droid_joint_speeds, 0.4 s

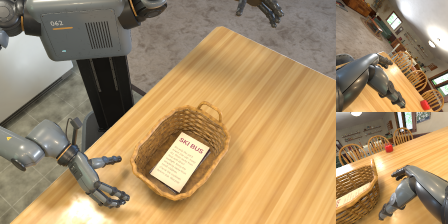R joints 55 50 -55 100 -114 33 -107, 564 82 57, -7 79 -61, 100 9 0, 96, tips 17 -13 122, 29 106 123, 6 107 125, -18 107 121. L joints 145 38 75 138 -72 -102 -35, 211 519 283, 99 -10 -13, -9 -99 13, 96, tips 17 13 122, 29 -106 123, 6 -107 125, -18 -107 121. Torso joints 606. Camera 917 174 854, -57 7 -82, 12 99 0

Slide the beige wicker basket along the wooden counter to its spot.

[0.06, -0.17, -0.02, -0.06, -0.20, 0.07, 0.17, 0.00, 0.000, 0.000, 0.000, 0.000, 0.000, 0.000, 0.000, 0.000, 0.000, 0.000, 0.000, 0.000, 0.00, 0.00, 0.00, 0.00, 0.00, 0.00, 0.00, 0.00, 0.000, 0.000, 0.000, 0.000, 0.000, 0.000, 0.000, 0.000, 0.000, 0.000, 0.000, 0.000, 0.000]
